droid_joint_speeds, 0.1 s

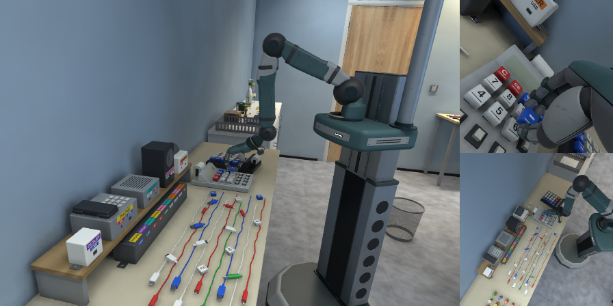R joints 32 57 130 -55 -8, 447 -230 875, 13 -17 -98, 88 -43 19, 19, tips 15 27 124, 24 61 125, 6 60 125. Torso joints 776. Base. Camera 846 963 1373, -29 -90 -32, -96 29 5

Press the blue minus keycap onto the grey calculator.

[0.20, 0.12, 0.00, -0.17, 0.00, 0.96, 0.000, 0.000, 0.000, 0.000, 0.000, 0.000, 0.000, 0.000, 0.000, -0.001, 0.000, 0.000, 0.00]
